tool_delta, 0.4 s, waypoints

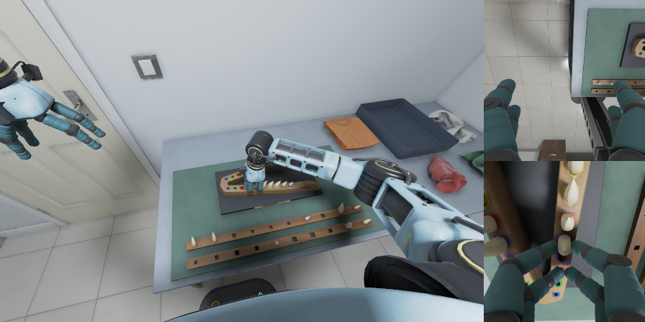R 38 608 355, -7 100 -1, 19 0 -98, 12, tips 18 -14 131, 19 14 131, -19 8 129, -19 -7 129. L -380 281 268, 0 100 0, 98 0 21, 112, tips 19 66 131, 19 -66 131, -19 -66 131, -19 66 131. Base. Head -12 52. Camera 711, 0 79 61, 100 0 0

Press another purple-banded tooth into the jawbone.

R500500491500500500511t500494500i500506500m500513502r500487502 L500500500500500500500 B500500500
